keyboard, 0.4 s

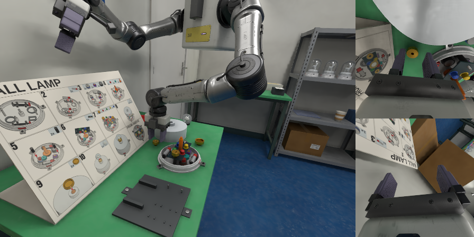R -307 -23 507, -2 76 -65, 63 -50 -60, 94. L -66 336 641, 0 100 0, 94 0 -35, 42. Base. Camera 380, 2 36 93, 100 -7 0

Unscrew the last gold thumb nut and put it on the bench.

L> d16 r48 s27 x10
